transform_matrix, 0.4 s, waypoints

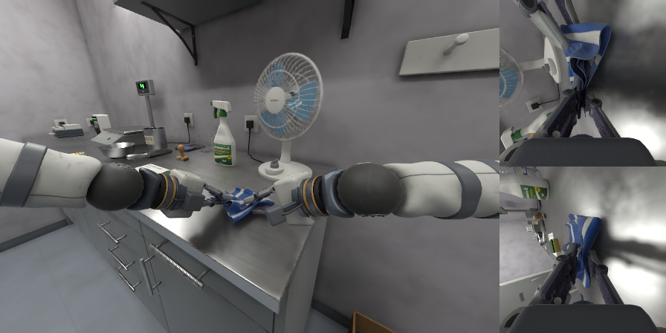R 492 -110 942, 75 43 -50, -44 -25 -86, 18. L 547 -31 936, 55 -67 -49, -25 43 -87, 3. Camera 164 -20 1160, 92 -20 -34, -21 -98 0
right matrix: 0.501 -0.435 0.748 0.492 -0.866 -0.251 0.433 -0.110 -0.001 -0.865 -0.503 0.942; gripper: 0.018
left matrix: -0.796 -0.245 0.553 0.547 -0.601 0.432 -0.673 -0.031 -0.074 -0.868 -0.491 0.936; gripper: 0.003

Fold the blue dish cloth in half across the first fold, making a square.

right matrix: 0.496 -0.454 0.740 0.457 -0.868 -0.263 0.420 -0.129 0.004 -0.851 -0.525 0.957; gripper: 0.030
left matrix: -0.796 -0.245 0.553 0.546 -0.600 0.434 -0.672 -0.031 -0.076 -0.867 -0.492 0.936; gripper: 0.000
